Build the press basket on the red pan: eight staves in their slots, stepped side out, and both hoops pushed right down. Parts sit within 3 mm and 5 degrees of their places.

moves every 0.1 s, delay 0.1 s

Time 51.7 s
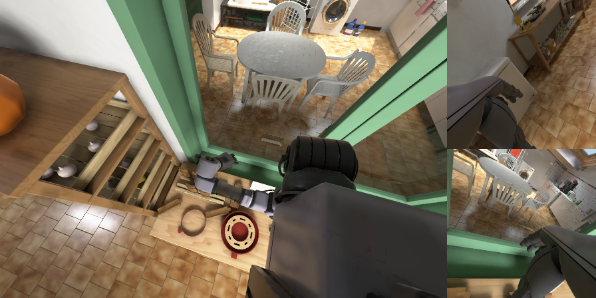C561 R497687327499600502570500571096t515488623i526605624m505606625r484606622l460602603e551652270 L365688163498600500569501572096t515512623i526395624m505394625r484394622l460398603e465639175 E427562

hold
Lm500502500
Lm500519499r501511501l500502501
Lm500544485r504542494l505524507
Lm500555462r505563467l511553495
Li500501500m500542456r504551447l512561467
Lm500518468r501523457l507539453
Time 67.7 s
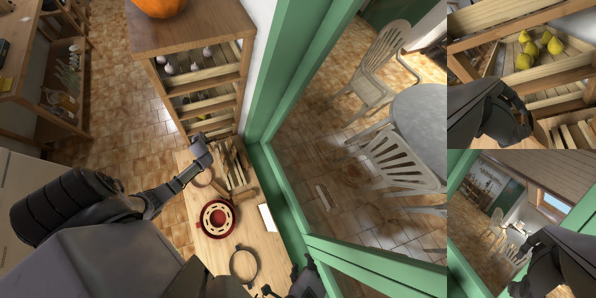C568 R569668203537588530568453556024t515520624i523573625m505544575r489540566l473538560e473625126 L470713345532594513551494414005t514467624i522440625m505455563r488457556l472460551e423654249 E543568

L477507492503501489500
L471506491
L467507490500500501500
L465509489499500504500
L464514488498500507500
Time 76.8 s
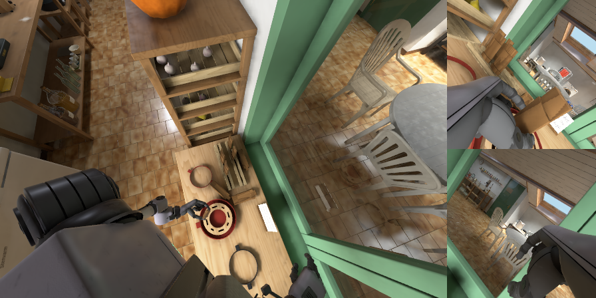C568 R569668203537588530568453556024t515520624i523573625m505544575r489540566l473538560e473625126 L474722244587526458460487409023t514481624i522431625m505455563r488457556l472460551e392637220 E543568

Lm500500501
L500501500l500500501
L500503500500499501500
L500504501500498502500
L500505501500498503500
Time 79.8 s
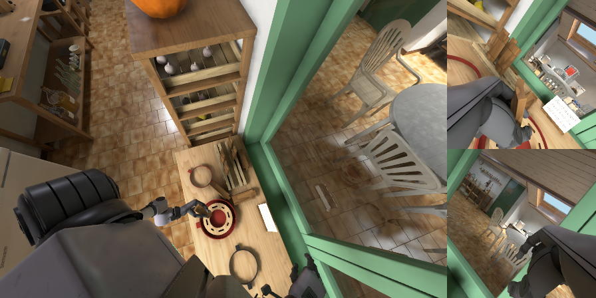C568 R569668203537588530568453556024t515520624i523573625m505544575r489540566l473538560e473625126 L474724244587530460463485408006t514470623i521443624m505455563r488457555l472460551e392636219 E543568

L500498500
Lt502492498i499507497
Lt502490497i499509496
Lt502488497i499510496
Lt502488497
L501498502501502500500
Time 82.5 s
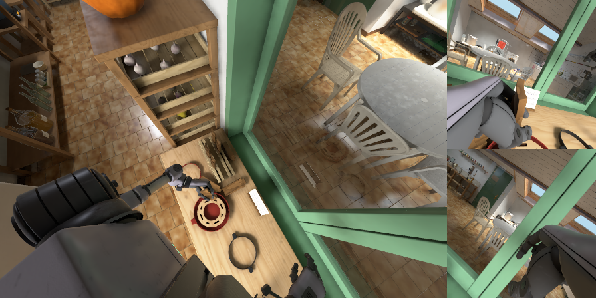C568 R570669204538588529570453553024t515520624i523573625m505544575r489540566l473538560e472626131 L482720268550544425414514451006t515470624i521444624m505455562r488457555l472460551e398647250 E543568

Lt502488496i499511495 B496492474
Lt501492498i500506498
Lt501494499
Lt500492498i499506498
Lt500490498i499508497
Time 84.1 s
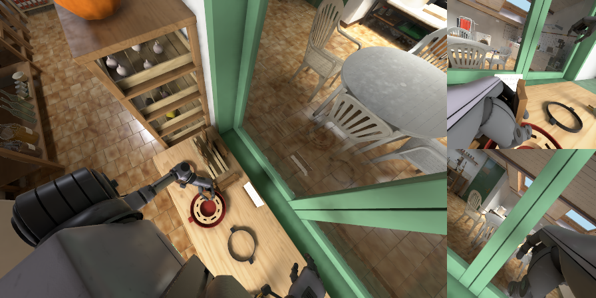C568 R574668208537588530569453555024t515520624i523573625m505544575r489540566l473538560e477625132 L484720268521563425403506477004t515469623i521445624m505455562r488457555l472460551e408648248 E543568

L501502498508512507500
L500501499504507504500
hold
hold
L500500499
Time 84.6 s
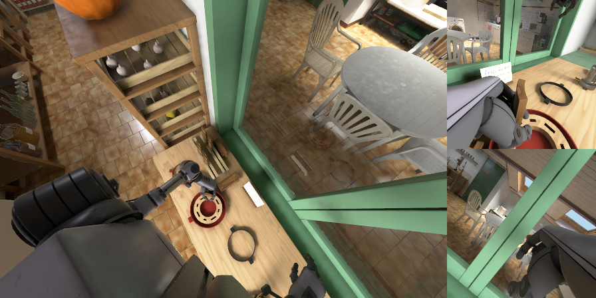C568 R574668208537588530569453555024t515520624i523573625m505544575r489540566l473538560e477625132 L483722267499573431400496497004t515469623i521445624m505455562r488457555l472460551e416650245 E543568

hold
hold
hold
L500501500
L500504500
L499505501500500499500
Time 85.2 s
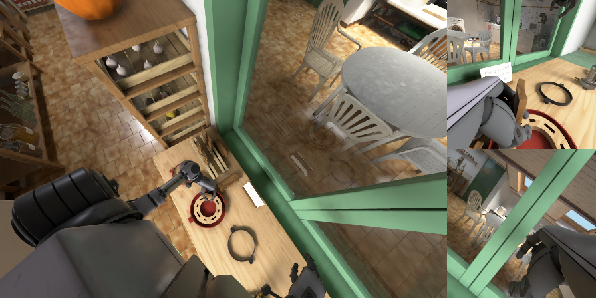C568 R574668208537588530569453555024t515520624i523573625m505544575r489540566l473538560e477625131 L483722267499573431400496497004t515469623i521445624m505455562r488457555l472460551e416650245 E543568

L499505501
L499505500
L500504500
L500503500
L500503500
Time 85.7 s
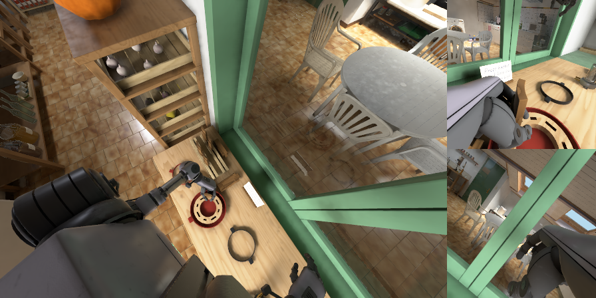C568 R574668208537588530569453555024t515520624i523573625m505544575r489540566l473538560e477625131 L483725267500573431400497497004t515469623i521445624m505455562r488457555l472460551e416651246 E543568

L500502500
L500502500
hold
L500501500
L500502500
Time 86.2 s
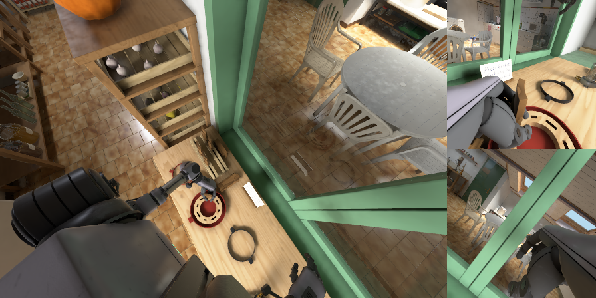C568 R574668208537588530569453555024t515520624i523573625m505544575r489540566l473538560e477625131 L483726267500573431400497497004t515469623i521445624m505455562r488457555l472460551e417651246 E543568

L500503500
L500504500
L500505500t500492498i500506498
L500505500t500494498i500505498
L500505500
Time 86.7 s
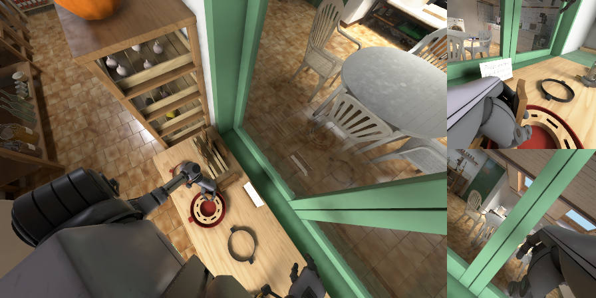C568 R574668208537588530569453555024t515520624i523573625m505544575r489540566l473538560e477625131 L483728267500573431400497497004t515469623i521445624m505455562r488457555l472460551e418651247 E543568

L500506500
L500505500t500493499
L500503500
L500502501
L500500500t500491498i499507498
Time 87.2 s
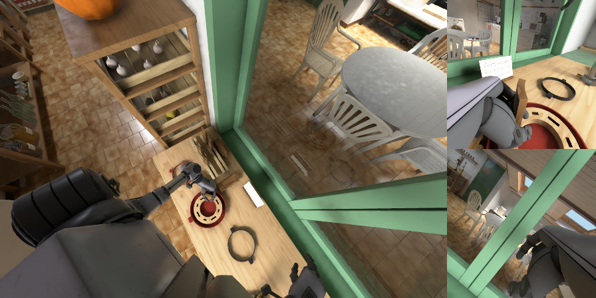C568 R574668208537588530569453555024t515520624i523573625m505544575r489540566l473538560e477625131 L483731267500573431400497497005t515469623i521445623m505455562r488457555l472460551e419652248 E543568

hold
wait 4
L500499501t500494499i499505498
Lt500499500i500501500
L500499500t500501500i500499500
L500498500
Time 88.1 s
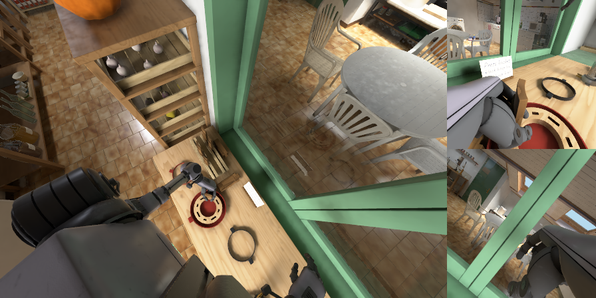C568 R574668208537588530569453555024t515520624i523573625m505544575r489540566l473538560e477625131 L483730267500573431400497497006t515470624i521443624m505455562r488457555l472460551e419652248 E543568

Li500499500
L500499500t500501500
L500499500t500503500i500497500
L500498500t500509500i501488500m500500502r500502504l500501503
Lt500513501i502484501m500502507r500501505l501502505
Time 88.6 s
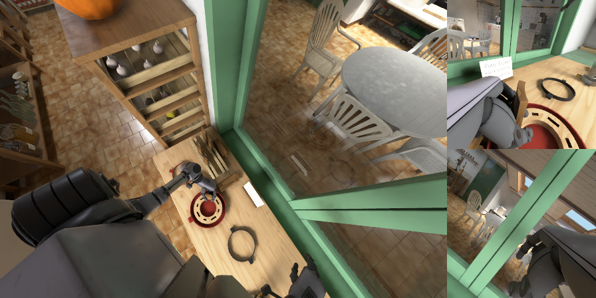C568 R574668208537588530569453555024t515520624i523573625m505544575r489540566l473538560e477625131 L483730267500573431400497497011t515473624i522441624m505455563r488457556l472460551e419652247 E543568

L499499500t500513500i501484501m500501509r500501505l501502506
L500498500t500512501i501487501m500501507r500501505l500501505
Lt500511500i501488500m500500505r500501505
L500499500t500509500i501491500r500501504l500500502
L500498500t500504500r500501503
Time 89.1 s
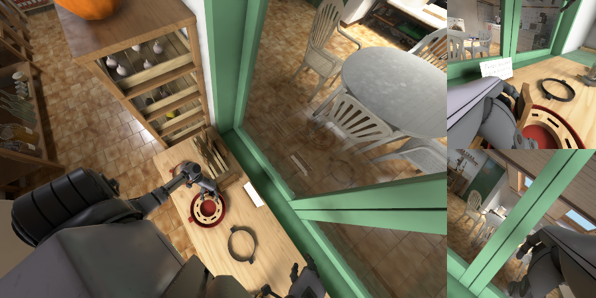C568 R574668208537588530569453555024t515520624i523573625m505544575r489540566l473538560e477625131 L483729267500573431400497497040t515492624i524417625m505457573r489459564l473462558e418651247 E543568

L500497501
L500495503i500499500
L500490508
L500484512
L500479515
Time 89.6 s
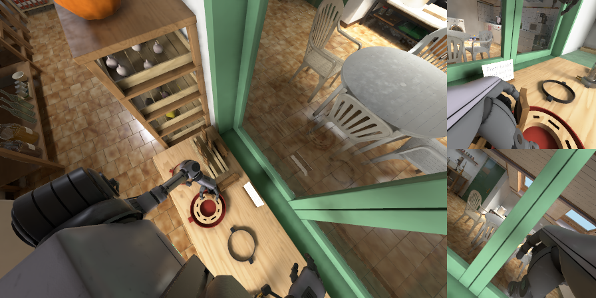C568 R574668208537588530569453555024t515520624i523573625m505544575r489540566l473538560e477625131 L483725270500573431400497497044t515494624i524414625m505457574r489460566l473462559e417651248 E543568

L500478517501499499500
L501478523504496499500
L503481529508493500500i500503500
L506486538514489501500t500497500i499506500
L510490547520484501500t500493500i499509500
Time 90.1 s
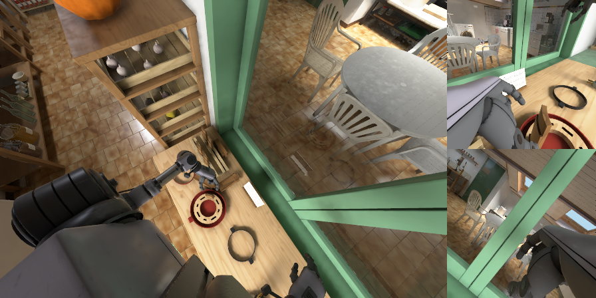C568 R574668208537588530569453555024t515520624i523573625m505544575r489540566l473538560e478625131 L484714283505579439401498489043t515494625i524415625m505457574r489460566l473462559e410649253 E543568

L514494551523482502500t500490500i499510500
L518498553524481503500t500491500i499510500
L520500552524481505500t500491500i499505500
L522501552524481507500t500492500i500504500
L524501551523481509500t500500499i499504500
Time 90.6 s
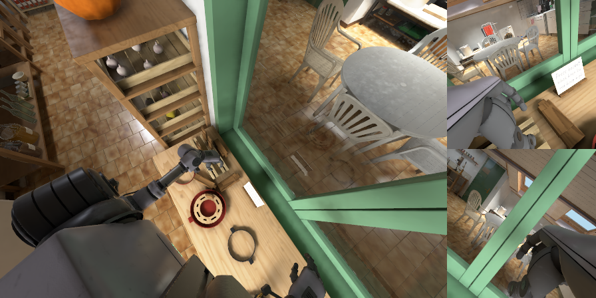C568 R574668208537588530569453555024t515520624i523573625m505544575r489540566l473538560e477625131 L493713313513597480410503456025t515482625i523428625m505457574r489460566l473462559e414650251 E543568

L526501549523481511500t500502500i500501500
L527500544521482511500t500499500
L527499536518485511500t500496500i500502500
L520499523513489508500t501490499i500509498m500500498r500500498l500500499
L514499511508494505500t500498500i500499500m500500501r500500499l500500501
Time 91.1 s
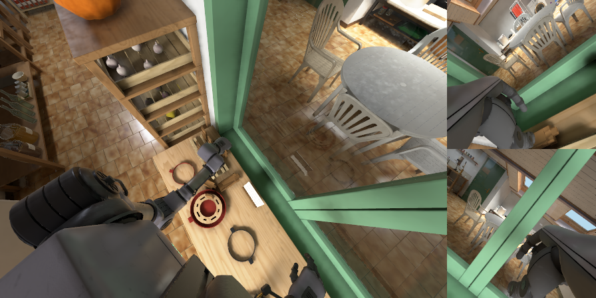C568 R574668208537588530569453555024t515520624i523573625m505544575r489540566l473538560e477625132 L505712338496598517427508433020t515479624i522431625m505457574r489460566l473462559e442655248 E543568

L506500503m500500501r500500501
L502500501501499501500r500500501l500500501
hold
L500500500
hold
R500504500e500504500 L500504500e500504500
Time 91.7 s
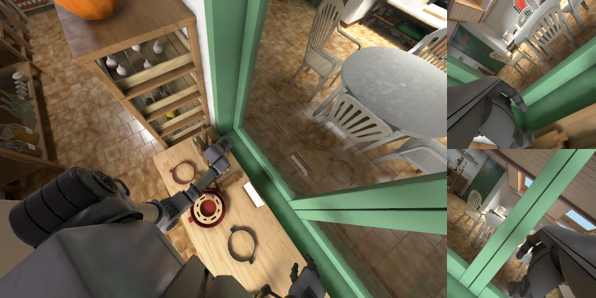C568 R574668208537588530569453555024t515520624i523573625m505544575r489540566l473538560e477625131 L508712340492597521429509430020t515477624i523429625m505457574r489460566l473462560e449654248 E543568

R500512500e500512500 L500512500e500512499
R500519500e500519500 L500520500e500519500
R500524500e502521498 L500524500e500521500
R500525500e503521498 L500525500e500520500
R500523500e502521498 L500524500e500520500
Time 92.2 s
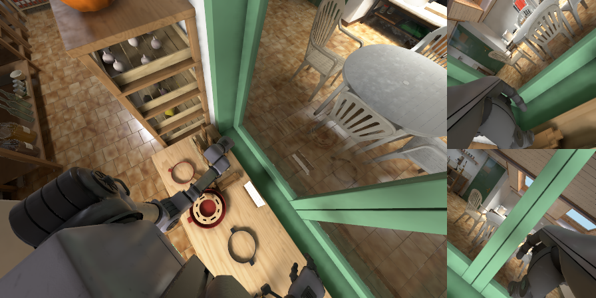C568 R574668205537588530568453556024t515520624i523573625m505544575r489540566l473538560e478625127 L506712336492597521430509429020t515477624i523429625m505457574r489460566l473462560e448654244 E543568

R500521500e501520499 L500521500e500521500
R500520500e500521500 L500519500e500521499
R500520500e500520500 L500519500e500520499
R500519500e499519500 L500519500e500520499
R500514500e497520501 L500514500e500520498
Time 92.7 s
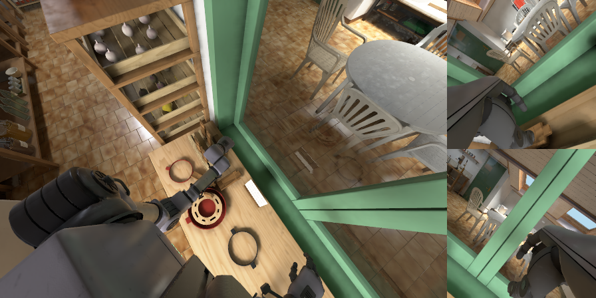C568 R573670206537588530568453556024t515520624i523573625m505544575r489540566l473538560e478626127 L506714336492597521430509430020t515477624i523429625m505457574r489460566l473462560e447654244 E543568

R500505500e497511501 L500505500e500512498
hold
hold
R500501500
hold
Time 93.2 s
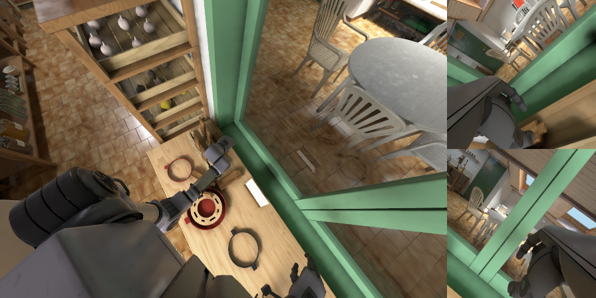C568 R575664209537588530568453556024t515520624i523573625m505544575r489540566l473538560e479622131 L507709339492597521430509430020t515477624i523429625m505457574r489460566l473462560e449651248 E543568

L500501500
L500503501
L500506501
L500513501499500501500
L500519502498500501500t500498500i500501500
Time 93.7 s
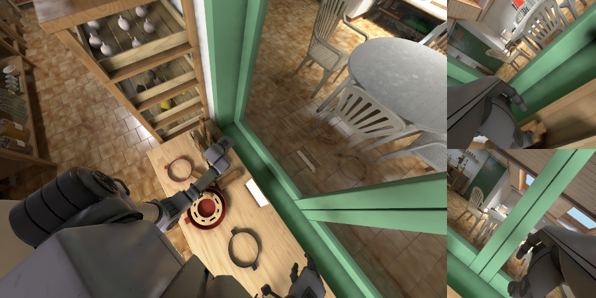C568 R575664209537588530568453556024t515520624i523573625m505544575r489540566l473538560e479622131 L508710340492597521430509430020t515477624i523429625m505457574r489460566l473462560e449651248 E543568

L501520503498500501500t500499500
L500520502t500494499i499505499m500500499r500500499l500500499
L500517500t500499500i500501500m500499500r500500501
L500512500t500497500i500503500r500500501
L500508501t500497501i500503501
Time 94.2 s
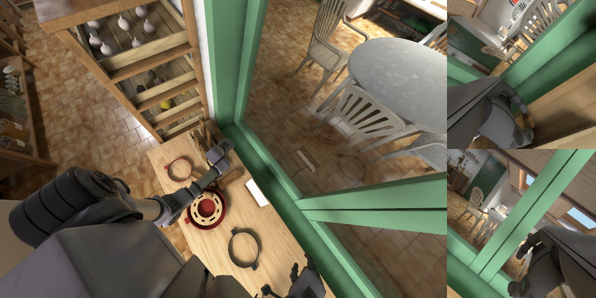C568 R575664209537588530568453556024t515520624i523573625m505544575r489540566l473538560e479622131 L507720341490598519429506429014t515474624i522433625m505457574r489460566l473462559e451651252 E543568

L500505501t500496500
Lt500496500i500505500m500501500r500500499
Lt500495500i500506500
Li500506500
Lt500496500i500506500
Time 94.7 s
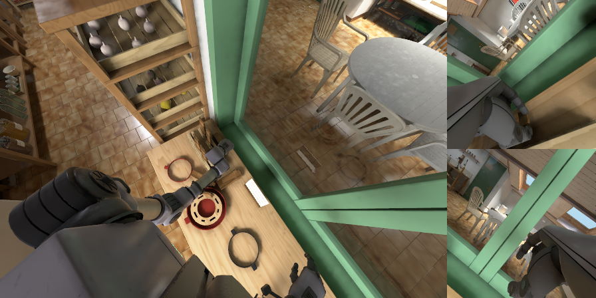C568 R575664209537588530568453556024t515520624i523573625m505544575r489540566l473538560e479622131 L508723341490598519429506429007t515469624i522438626m505457574r489460566l473462559e451651253 E543568

Lt501497499i500504499
Lt501492498i499507497m500500498r500500498l500500499
Lt501488496i499511495m500500497r500500497l500500497
Lm500500497r500500497
L500497500t502487496i499512496m500500497r500500497
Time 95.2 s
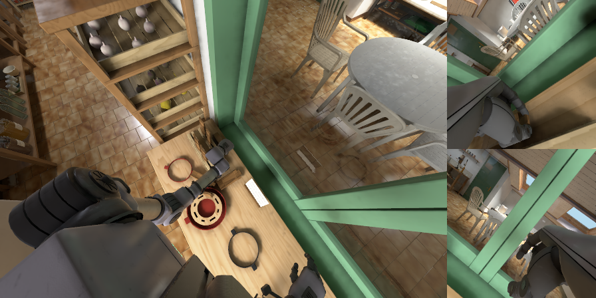C568 R575664209537588530568453556024t515520624i523573625m505544575r489540566l473538560e479622131 L507723341490598519429506429005t515468625i522440626m505457573r489460564l473462558e451651253 E543568

L499494500m500500497r500500497l500500498
L499487501m500500497l500500498
L498479503m500500497r500500497l500500498
L496470507501500501500m500500497l500499498
L493464511
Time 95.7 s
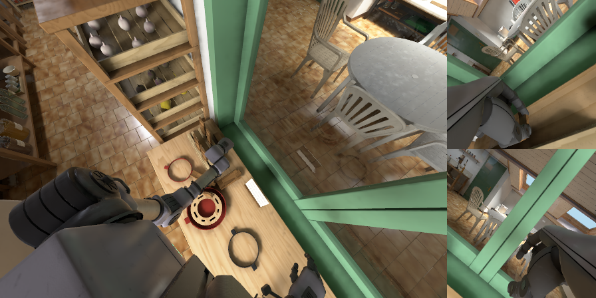C568 R575664209537588530568453556024t515520624i523573625m505544575r489540566l473538560e479622131 L507717341490598519429506429004t514467624i522440626m505457568r489460560l473462554e450651252 E543568

L490460516501500501500m500500497r500499498l500499498
L486458522
L483459527
L481461531500500499500t503488497m500499498r500499499l500499499
L480462533499499499500
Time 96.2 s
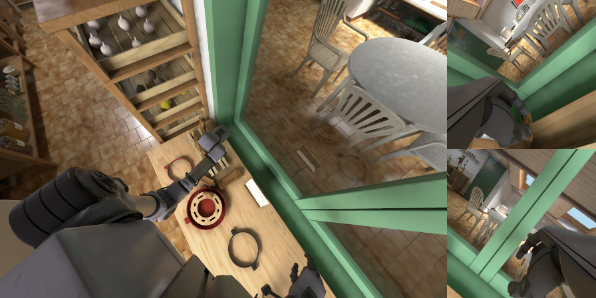C568 R575664209537588530568453556024t515520624i523573625m505544575r489540566l473538560e479622131 L500696351489597520429507430004t514467624i522440626m505457564r488459557l473461552e443651258 E543568

L480461531498497500500
L484456524499492500500
L488450516500487500500
L491446508500482500500
L491442503500478500500
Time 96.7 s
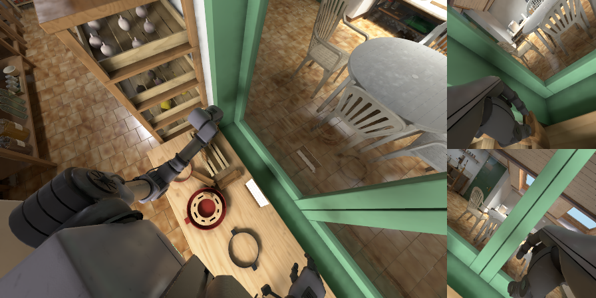C568 R575664209537588530568453556024t515520624i523573625m505544575r489540566l473538560e479622131 L491672365488598518438507422004t514467624i522440626m505456563r488458556l472460551e435648275 E543568

L488440500500475500500
L482444498499475500500
L472452498499477501500
L461460498500477501500
L453478497500476501500
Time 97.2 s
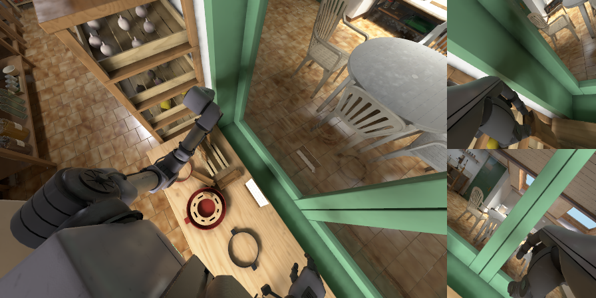C568 R575664209537588530568453556024t515520624i523573625m505544575r489540566l473538560e479622131 L481642365483598511476506403004t514467624i522440626m505456563r488458556l472460551e444645286 E543568

L448496496500476501500t504488496m500499500r500499499
L447514496499476501500
L450528497499476500500
L458539498500476500500
L464546498500476501500
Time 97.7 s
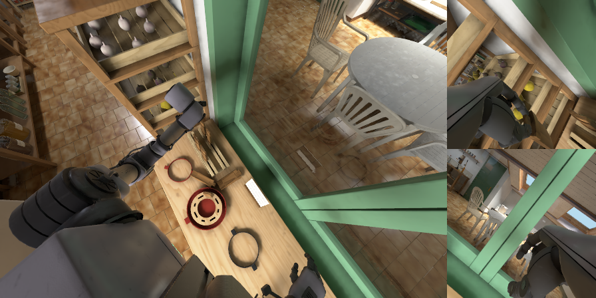C568 R575664209536588530568453556024t515520624i523573625m505544575r489540566l473538560e479622131 L454643362480598502521506402005t515467624i522440626m505455563r488457555l472460551e417639291 E543568

L470552498500476501500
L476554499501477500500
L482553499502479496500
L487548498504482492500
L489538498508488485500
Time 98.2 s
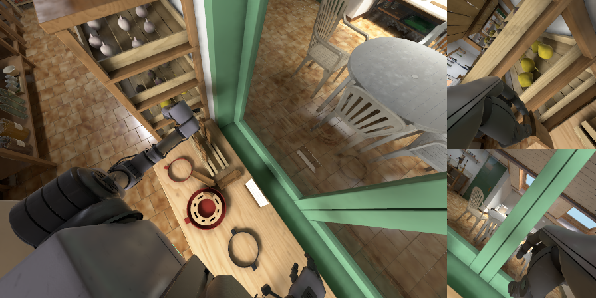C568 R575664209537588530568453556024t515520624i523573625m505544575r489540566l473538560e479622131 L439671361483598494560506420005t515467624i522440626m505455563r488457555l472460551e411640282 E543568

L491527497513494478500
L490519495517497473500
L490516494518499470500
L489513492516501473500
L487509490513501479500
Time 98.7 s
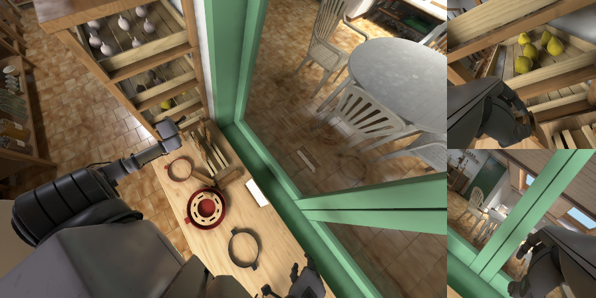C568 R575664209537588530568453556024t515520624i523573625m505544575r489540566l473538560e479622131 L435686360523596518571496430005t515467624i522440626m505455563r488457555l472460551e387629273 E543568

L483507487508501486500
L478506484504501492500
L472507482501501498500
L470509481498501503500
L468512480496500506500
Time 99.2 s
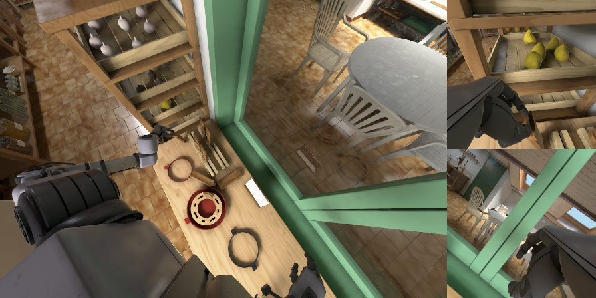C568 R575664209537588530568453556024t515520624i523573625m505544575r489540566l473538560e479622131 L424690353543585529569490428005t515467624i522440626m505455563r488457555l472460551e370610270 E543568

L466516479495500508500
L466523479493500510500
L468528480492500512500
L474530484492500512500
L477532486492500513500
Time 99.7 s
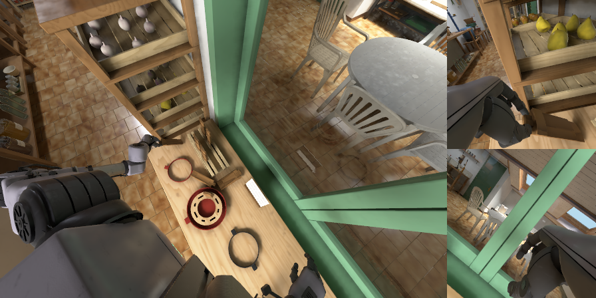C568 R575664209537588530568453556024t515520624i523573625m505544575r489540566l473538560e479622131 L406701342529594520570494429005t515467624i522440626m505455563r488457555l472460551e367606265 E543568

L483532489493500512500
L489530492494500510500
L493527495496500508500
L495522497497500505500t502491498i499510497
L497516498t501497499i500503499
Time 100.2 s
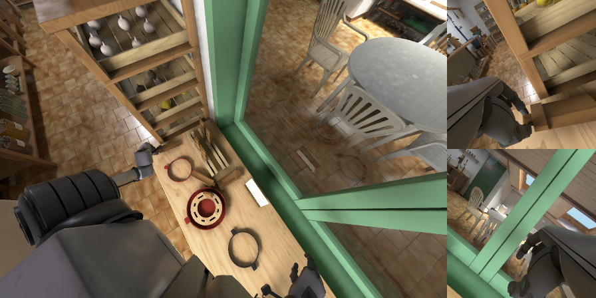C568 R575664209537588530568453556024t515520624i523573625m505544575r489540566l473538560e479622131 L397718336509599508570499429005t515467624i522440626m505455563r488457555l472460551e377622256 E543568

L499510500499500501500t500501500i500499500
L500505500500500501500
L500502500t500501500i500499500
hold
Lt500503500i500497500
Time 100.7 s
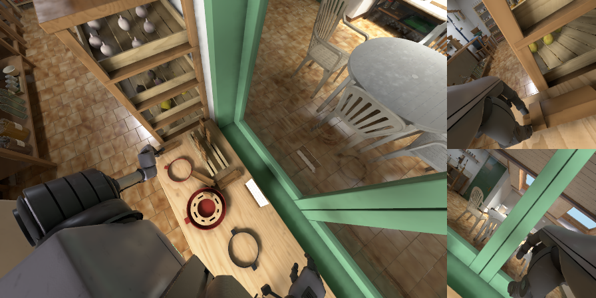C568 R575664209537588530568453556024t515520624i523573625m505544575r489540566l473538560e479622131 L396724335507600506570500429008t515469624i522438626m505455563r488457555l472460551e381627255 E543568

Lt500506500i500494500m500501503r500501503l500501502
Lt500508500i501492500m500502507r500501505l500501504
Lm500502507r500501506l501502505
Lm500501507r500501505l500501505
Lm500500505r500501505l500501504
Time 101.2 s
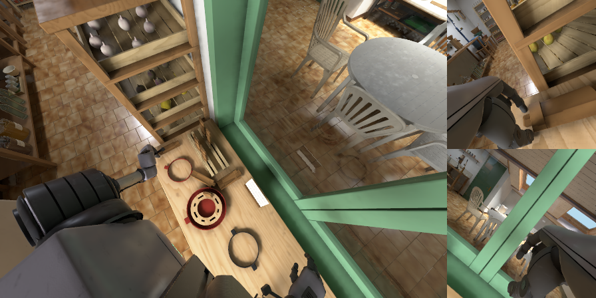C568 R575664209537588530568453556024t515520624i523573625m505544575r489540566l473538560e479622131 L396724335507600506570500429018t515477624i522431626m505457569r488458560l473462555e381627255 E543568

L500498500r500501504l500500503
L500496500r500501503
L502490503498500503500m500500501
L505482508495500507500
L514476515491502513500t500502500i500498500
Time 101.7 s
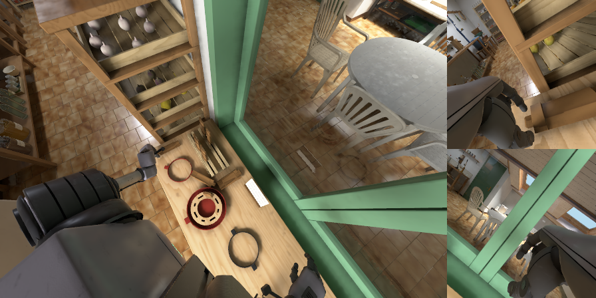C568 R575664209537588530568453556024t515520624i523573625m505544575r489540566l473538560e479622131 L396721335505600505570500429020t515478624i523430626m505457574r489460566l473462559e380626256 E543568

L524473521486503520500t500506500i500494500
L533476523483504524500t500509500i501491500
L538483520483504525500t500511500i501489500
L533490513486503521500t501509500i501492500
L523496507491501514500
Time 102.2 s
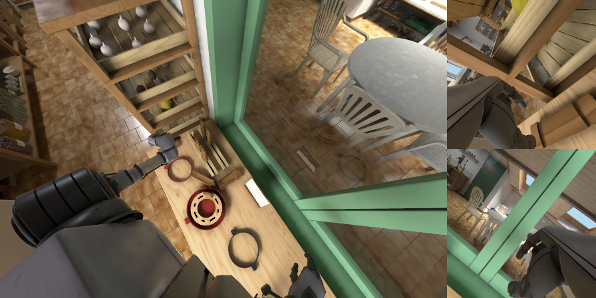C568 R575664209537588530568453556024t515520624i523573625m505544575r489540566l473538560e479622131 L407709344470594482565506424032t515486624i523421626m505457574r489460566l473462559e399639267 E543568

L511499503495501507500t500502500
hold
L501501500500500501500
hold
hold
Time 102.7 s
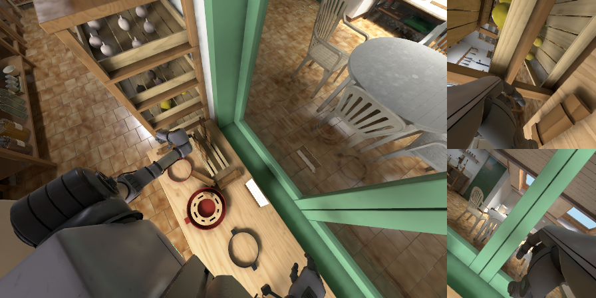C568 R575664209537588530568453556024t515520624i523573625m505544575r489540566l473538560e479622131 L413707346457587474563508423040t515491624i524416626m505457574r489460566l473462559e412644270 E543568

L500502500
L500505500
L500512499500501500500
L499518498
L499521498500501499500
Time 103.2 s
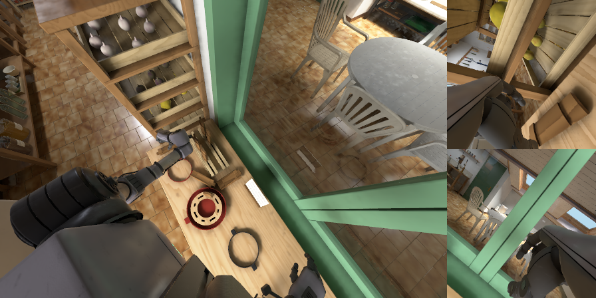C568 R575664209537588530568453556024t515520624i523573625m505544575r489540566l473538560e479622131 L413710346457586474563508422040t515491624i524416626m505457574r489460566l473462559e413645270 E543568

L499521499500502499500t500499500
L499518499t500499500i500499500
L499514499t500495500i500504499
L499512499t500499500i500500499
L499510499t500497500i500503500
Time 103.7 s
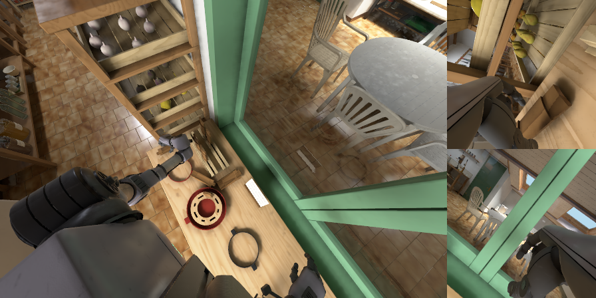C568 R575664209537588530568453556024t515520624i523573625m505544575r489540566l473538560e479622131 L413720345457587475561507421038t515490624i524417626m505457574r489460566l473462559e417646270 E543568

L499506499t500497500i500505500
L499503500
Lt500497500i500505500
Lt500497500i500505500
Lt500497500i500505500
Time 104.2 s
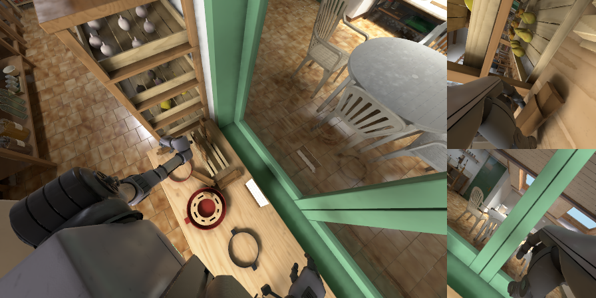C568 R575664209537588530568453556024t515520624i523573625m505544575r489540566l473538560e479622131 L412723345457587475561508421031t515486624i523423625m505457574r489460566l473462559e419647270 E543568

L500500500t500496500i500505500
Lt500496500i500505500
Lt500499500i500501500
Lt500493499i499506499m500500499r500500499l500500499
Lt501487498i499512497m500500497r500500497l500500497
L500499500t501484497i499515496
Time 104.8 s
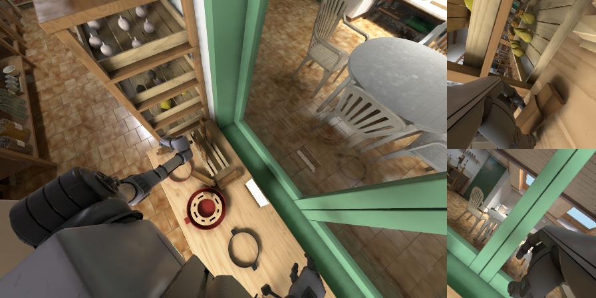C568 R575664209537588530568453556024t515520624i523573625m505544575r489540566l473538560e479622131 L412723345457587475561508421025t515483625i523428626m505457574r489460566l473462559e419647270 E543568

L500497500m500500497r500500497
L500493500t502483497i499516496m500500497r500500497l500500498
L501487500t503484497m500500497l500500498
L501480500m500500497r500500497l500500498
L502474499500501499500m500500497r500499497l500499498
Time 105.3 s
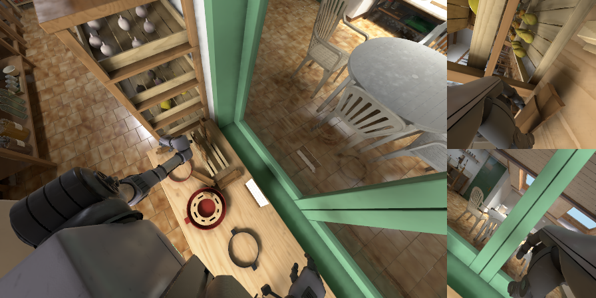C568 R575664209537588530568453556024t515520624i523573625m505544575r489540566l473538560e479622131 L413720345457587475561508421023t514481624i523430625m505457569r489460561l473462555e417646269 E543568

L508473493499504495500
L515475485497507490500m500500497r500499498l500499498
L524480476495510485500
L531484469493514480500m500499498r500499498l500499498
L534489464491516477500
